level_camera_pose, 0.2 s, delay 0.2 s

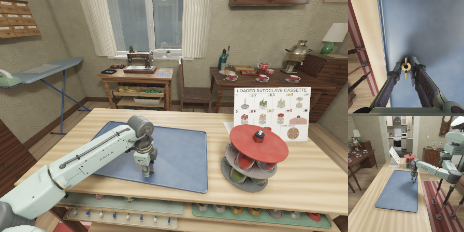R -114 540 362, 0 100 0, 17 0 98, 20. Base. Camera 564, 0 57 82, 100 0 0
R471635340500600500517500598020 B500500500

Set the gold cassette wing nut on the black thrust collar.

R471633340500600500517500598000
